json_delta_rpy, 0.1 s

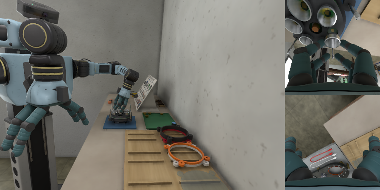R 556 -234 233, 0 0 -100, -7 100 0, 112, tips 19 -85 119, 19 84 120, -19 84 120, -19 -84 120. L 322 296 117, -24 -29 -93, 77 -63 0, 30, tips 18 23 130, 19 -23 131, -19 -13 128, -19 13 128. Base. Camera 909 -428 422, -49 84 -23, 86 51 5

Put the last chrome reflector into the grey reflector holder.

{"left": {"position": {"x": 0.2, "y": 0.0, "z": -4.4}, "grip": 0.14}}
